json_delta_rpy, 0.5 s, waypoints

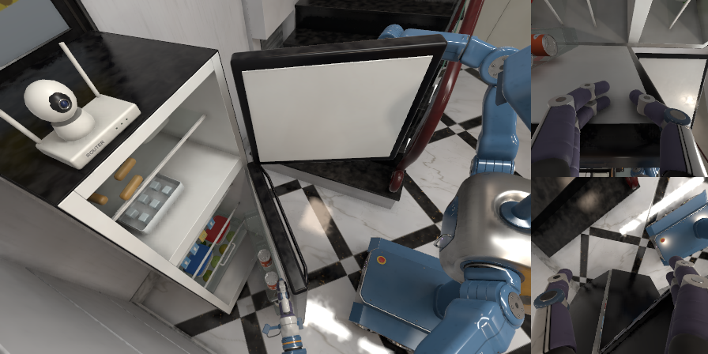R 522 -404 530, 0 0 -100, -86 50 0, 126, tips 0 -75 146, 12 74 147, -12 74 147. L 595 379 325, 57 -82 1, -4 -1 100, 26, tips 0 22 146, 12 -21 146, -12 -20 146. Camera 466 538 1221, 34 -49 -80, -89 -44 -11

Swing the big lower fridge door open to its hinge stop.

{"right": {"position": {"x": 0.1, "y": -0.6, "z": -0.3}, "rotation": {"roll": 0.1, "pitch": 0.0, "yaw": 0.0}, "index": {"index_x": 0.0, "index_y": -0.1, "index_z": 0.0}}, "left": {"position": {"x": -33.3, "y": -114.2, "z": -0.3}, "rotation": {"roll": -2.1, "pitch": 1.1, "yaw": -9.7}, "thumb": {"thumb_x": 0.0, "thumb_y": 0.0, "thumb_z": 0.1}, "index": {"index_x": 0.0, "index_y": -0.5, "index_z": 0.1}, "middle": {"middle_x": 0.0, "middle_y": -0.5, "middle_z": 0.2}}}
